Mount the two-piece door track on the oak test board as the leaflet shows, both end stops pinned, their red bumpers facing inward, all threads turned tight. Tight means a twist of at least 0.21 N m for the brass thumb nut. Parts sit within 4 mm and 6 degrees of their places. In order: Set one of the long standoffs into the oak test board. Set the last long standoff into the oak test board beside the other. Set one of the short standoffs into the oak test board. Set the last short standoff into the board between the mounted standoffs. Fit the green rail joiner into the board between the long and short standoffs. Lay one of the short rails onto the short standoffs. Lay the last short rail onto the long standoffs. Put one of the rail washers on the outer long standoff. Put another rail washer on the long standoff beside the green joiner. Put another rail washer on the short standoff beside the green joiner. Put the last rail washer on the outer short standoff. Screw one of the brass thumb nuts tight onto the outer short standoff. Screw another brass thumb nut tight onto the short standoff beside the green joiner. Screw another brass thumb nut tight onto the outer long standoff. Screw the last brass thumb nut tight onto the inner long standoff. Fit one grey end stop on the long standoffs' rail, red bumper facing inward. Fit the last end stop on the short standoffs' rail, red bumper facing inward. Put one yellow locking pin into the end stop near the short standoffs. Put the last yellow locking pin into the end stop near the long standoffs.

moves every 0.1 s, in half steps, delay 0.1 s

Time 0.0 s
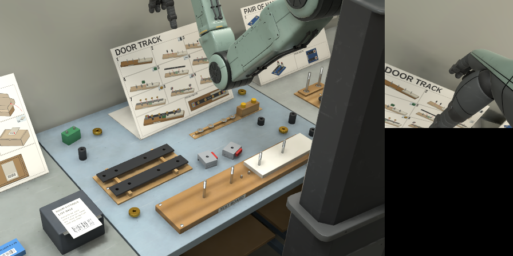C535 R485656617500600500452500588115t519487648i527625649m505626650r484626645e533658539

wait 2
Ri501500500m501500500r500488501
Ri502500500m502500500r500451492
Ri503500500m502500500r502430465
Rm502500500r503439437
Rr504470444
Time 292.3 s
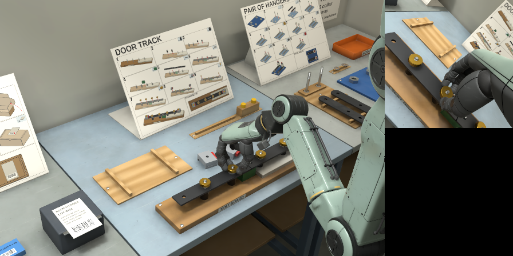C535 R538724519499600500423500564019t517538648i532577650m508575649r487548575e593696428

R506504491500554498500t507531488i497482494m499485493r500500497
R504504489500560498500t509534486i497480493m499482492r500501497
R504506491498562500500t510534486m499479491r500501497
R504504491498560500500t511533486i495480492m499477490r500501497
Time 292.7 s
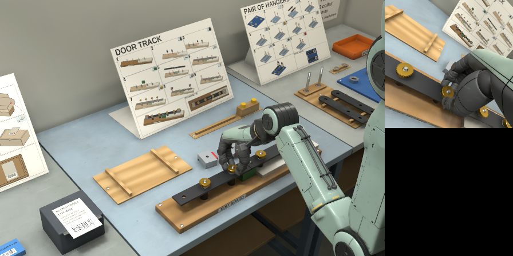C535 R538724518499600500462499592017t513541647i533575650m509579650r487549571e596696422

R502506490498562498500t513532487i495481493r500501497
R502506490498564498500t516532487m498475489
R501506492496568497500
R499506492496572497500t519531487i494480493r500502499
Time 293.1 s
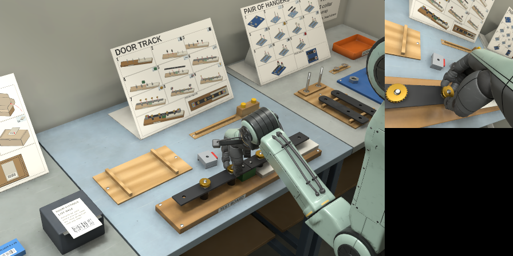C535 R537724518499600501502499600015t510543646i534575650m506578650r487550568e595696425

R497504493496572497500
R497504493496574499500t520531487i494479492
R497504493496568499500
R497506493496558497500t523531486i494481492
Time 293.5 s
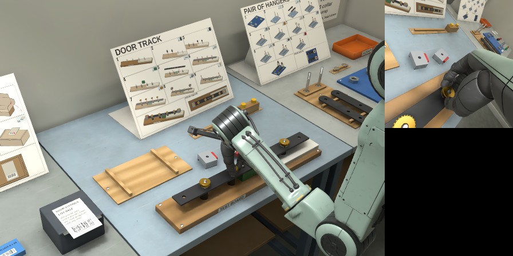C535 R536724518499600501550500587016t515542647i533573649m506580651r487552567e585696434

R501506492496538497500t517532486m501477490
R506506489496518499500t500530486i496486495m501476491
R507504483t491516492
R506504481i498487495
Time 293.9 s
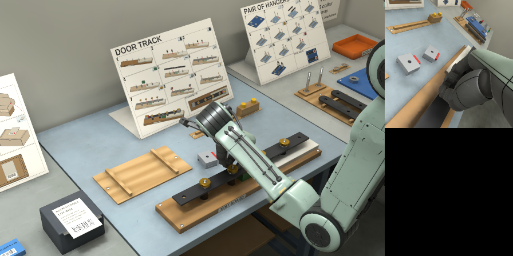C535 R536724519499600501563500577000t533558642i530571649m506580650r487552567e581695438

Rt496515493m501478491
Rt494507497i498491497m501481493r500499502
Rt491488504i499503500m501493497r500497507
Rt488472507i501513501m501503499r500498508
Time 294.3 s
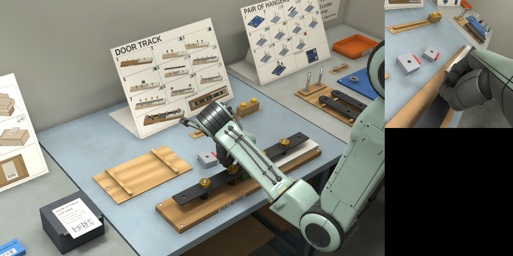C535 R536724519499600501564500577000t533557642i531572649m507581651r487551570e581695438

Rt487468507i501514501m501505499r500499507
Rt485467505i500513501m502504499r500499506
Rt492485501i499508500m501502500
Rt495492500i498505500r500499503
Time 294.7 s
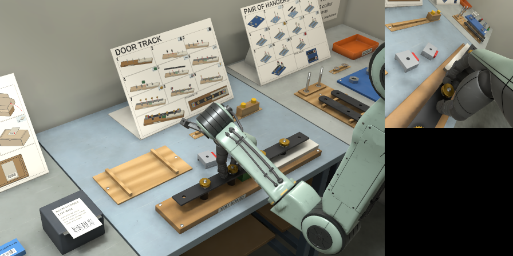C535 R536724517500600500564500577044t519524649i531588650m508587650r487548579e581695437

Ri499502500
Rt498499500
Rt501505500m500499500
Rt502514498i500495499m500495499r500501497
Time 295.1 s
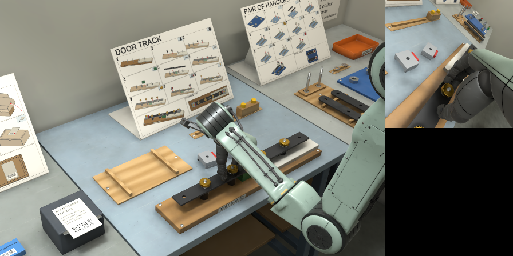C535 R536724517499600500564500577046t518523649i530589650m508587650r487548580e581695437

Rt503523495i499491498m499491497r500500496
R502504500t503525494i499488498m499489497
R500490500t501511497i500495499m500494498r500499499
R496474497t500489503i500505501m500506501r500500502
